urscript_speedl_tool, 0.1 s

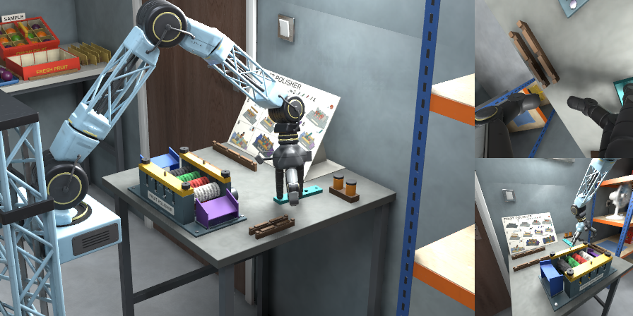R 161 1049 2071, 7 94 -34, 0 34 94, 45, tips 0 -35 158, 30 123 158, 0 33 160, -30 124 157. Base. Camera 1104, 0 40 92, 100 0 0

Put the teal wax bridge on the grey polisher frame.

speedl(in_tool([0.006, -0.009, 0.003, 0.00, 0.00, 0.00]), a=5)
rq_move(179)
set_thumb([0.000, 0.000, 0.000])
set_index([0.000, 0.000, 0.000])
set_middle([0.000, 0.000, 0.000])
set_ring([0.000, 0.000, 0.000])
set_base([0.000, 0.000, 0.00])
